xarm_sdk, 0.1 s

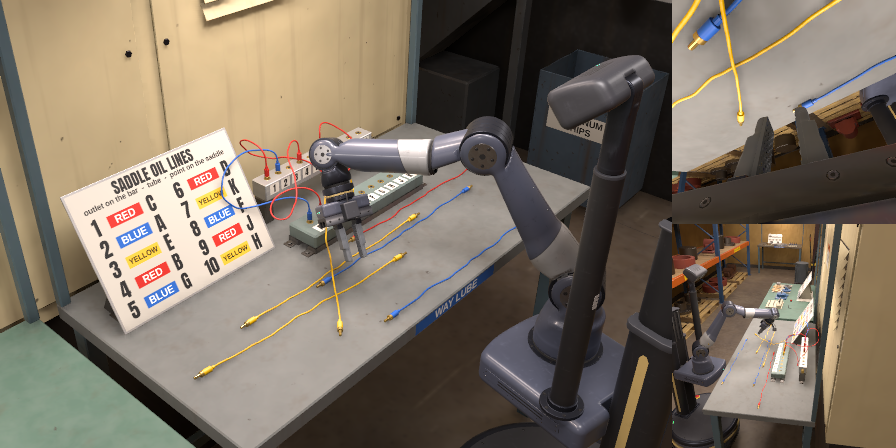R 381 350 959, -55 8 -83, -15 -99 1, 24. Base. Camera -729 1206 1937, 68 -49 -54, -59 -81 0
arm.set_servo_cartesian([381.0, 350.0, 958.8, 179.6, 33.6, -9.0])
arm.set_gripper_position(189)
base.move(0.0, 0.0, 0.0)

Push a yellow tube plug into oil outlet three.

arm.set_servo_cartesian([357.9, 393.7, 943.5, 180.0, 40.4, -22.1])
base.move(-0.1, -0.1, 0.0)
